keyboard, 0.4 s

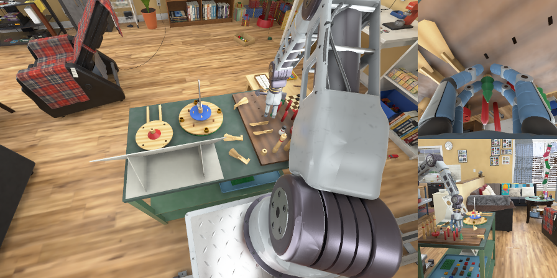R 330 652 619, 13 99 -4, 30 0 95, 11, tips 18 -14 146, 18 13 146, -18 17 147, -18 -17 147. Base. Camera 703, 0 82 57, 100 0 0

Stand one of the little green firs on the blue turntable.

> d1 r33 s13 q2 middle 0 -2 0 ring 0 3 1
